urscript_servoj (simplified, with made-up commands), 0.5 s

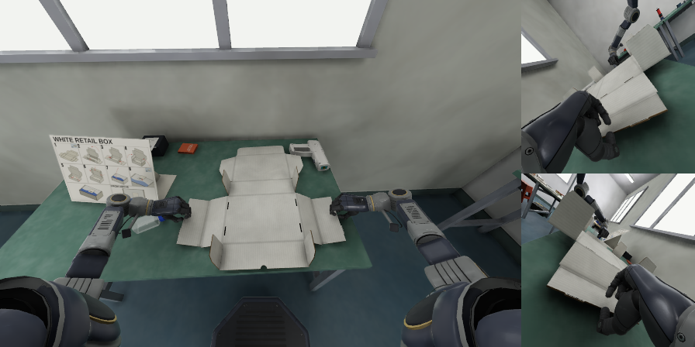R joints 60 52 -78 40 119 -90 -113, 468 -302 791, 6 46 -89, 13 88 46, 13, tips 16 19 107, 19 51 106, 7 44 70, -10 41 62, -21 40 57. L joints 65 45 -67 48 106 -91 -108, 454 298 793, 9 -46 -88, -17 87 -47, 9, tips 16 -22 105, 20 -49 106, 6 -43 70, -10 -41 62, -21 -40 56. Torso joints 589. Base. Head 0 48. Camera 112 0 1449, 67 0 -75, 0 -100 0
right: servoj([1.0555, 0.9106, -1.3543, 0.6911, 2.0707, -1.5633, -1.9786])
right: rq_move(221)
right: set_thumb([0.016, 0.019, 0.107])
right: set_index([0.019, 0.051, 0.106])
right: set_middle([0.007, 0.044, 0.070])
right: set_ring([-0.010, 0.041, 0.062])
right: set_little([-0.021, 0.040, 0.057])
left: servoj([1.1370, 0.7830, -1.1622, 0.8296, 1.8438, -1.5945, -1.8858])
left: rq_move(231)
left: set_thumb([0.016, -0.022, 0.105])
left: set_index([0.020, -0.049, 0.106])
left: set_middle([0.006, -0.043, 0.070])
left: set_ring([-0.010, -0.041, 0.062])
left: set_little([-0.021, -0.040, 0.056])
set_torso([0.589])
set_base([0.000, 0.000, 0.0000])
set_head([0.0005, 0.8389])

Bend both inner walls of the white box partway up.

right: servoj([1.0511, 0.9095, -1.3529, 0.6808, 2.0722, -1.5656, -1.9864])
right: rq_move(235)
right: set_thumb([0.017, 0.023, 0.106])
right: set_index([0.020, 0.048, 0.106])
right: set_middle([0.006, 0.044, 0.070])
right: set_little([-0.021, 0.039, 0.057])
left: servoj([1.1384, 0.7923, -1.1904, 0.8193, 1.8694, -1.5846, -1.8975])
left: rq_move(246)
left: set_thumb([0.017, -0.027, 0.105])
left: set_index([0.021, -0.046, 0.105])
left: set_middle([0.006, -0.044, 0.070])
left: set_little([-0.022, -0.040, 0.057])
set_base([0.000, 0.000, -0.0001])
